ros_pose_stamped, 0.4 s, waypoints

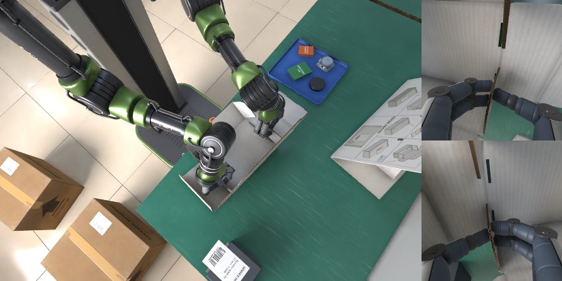R 506 -165 51, 20 5 -98, 9 99 7, 0, tips 0 -8 128, 12 7 129, -12 8 130. L 521 73 46, 21 -24 -95, 10 97 -22, 0, tips 0 9 128, 12 -6 130, -12 -7 130. Base. Camera 627 -229 846, -29 18 -94, 76 64 -11
right_pose: {position: {x: 0.5063, y: -0.1646, z: 0.0510}, orientation: {x: 0.049, y: 0.993, z: 0.031, w: 0.099}}
right_gripper: {position: 0.0000}
right_thumb: {thumb_x: 0.0000, thumb_y: -0.0082, thumb_z: 0.1282}
right_index: {index_x: 0.0115, index_y: 0.0066, index_z: 0.1294}
right_middle: {middle_x: -0.0115, middle_y: 0.0084, middle_z: 0.1302}
left_pose: {position: {x: 0.5207, y: 0.0728, z: 0.0463}, orientation: {x: 0.035, y: 0.986, z: -0.118, w: 0.111}}
left_gripper: {position: 0.0000}
left_thumb: {thumb_x: 0.0000, thumb_y: 0.0086, thumb_z: 0.1282}
left_index: {index_x: 0.0115, index_y: -0.0058, index_z: 0.1301}
left_middle: {middle_x: -0.0115, middle_y: -0.0073, middle_z: 0.1299}
base: {forward: 0.0000, left: 0.0000, turn_left: 0.000}

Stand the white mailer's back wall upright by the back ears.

right_pose: {position: {x: 0.5014, y: -0.1815, z: 0.0460}, orientation: {x: 0.035, y: 0.994, z: 0.032, w: 0.098}}
right_thumb: {thumb_x: 0.0000, thumb_y: -0.0021, thumb_z: 0.1251}
right_index: {index_x: 0.0115, index_y: 0.0019, index_z: 0.1268}
right_middle: {middle_x: -0.0115, middle_y: 0.0016, middle_z: 0.1266}
left_pose: {position: {x: 0.5099, y: 0.0567, z: 0.0377}, orientation: {x: 0.021, y: 0.987, z: -0.116, w: 0.106}}
left_thumb: {thumb_x: 0.0000, thumb_y: 0.0033, thumb_z: 0.1257}
left_index: {index_x: 0.0115, index_y: -0.0002, index_z: 0.1269}
left_middle: {middle_x: -0.0115, middle_y: -0.0005, middle_z: 0.1269}
base: {forward: 0.0000, left: 0.0001, turn_left: 0.000}
